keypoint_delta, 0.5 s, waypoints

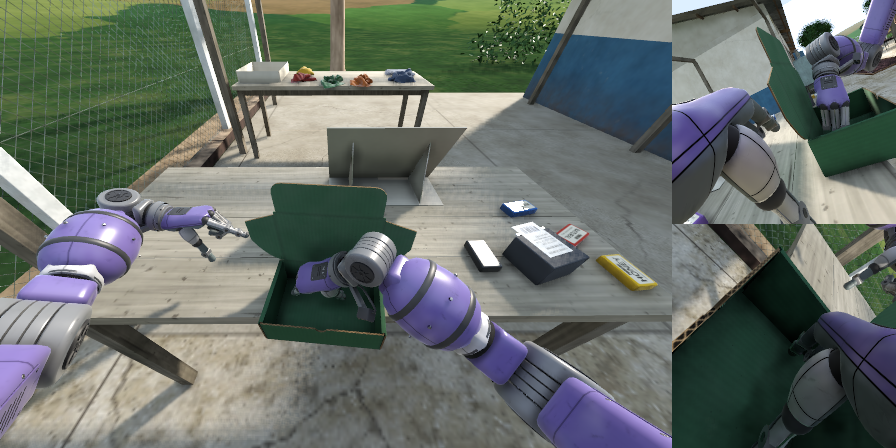R -43 485 276, 2 97 26, -100 0 10, 71, tips 15 -12 123, 15 105 124, 6 44 74, -10 41 66. L -256 398 351, 59 80 -11, -81 57 -14, 72, tips 15 12 123, 15 -105 124, 6 -43 75, -10 -40 66. Base. Head 0 43. Camera 1290, 0 68 73, 100 0 0

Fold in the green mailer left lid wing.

R500508501504500498496500498t500499500i500501500m500500499r500500500 L512504502496502499504498501t500500500i500500500m500500500r500500499 B499500500
